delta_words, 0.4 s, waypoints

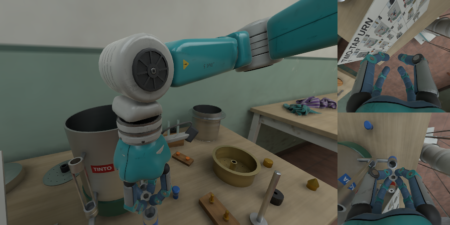R -40 219 159, 0 100 0, -35 0 -94, 13, tips 0 -14 123, 12 0 123, 0 13 123, -14 0 123. L -446 66 -34, 1 100 0, 91 -1 42, 30, tips 0 22 123, 22 0 123, 0 -22 123, -22 0 123. Base. Camera 398, 0 35 93, 100 0 0

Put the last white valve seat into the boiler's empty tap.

R down 2 tipaway 0 close 13t500512494i482500489m501482490r516500492 L right 0 open 1t500500500i500500500r500500500
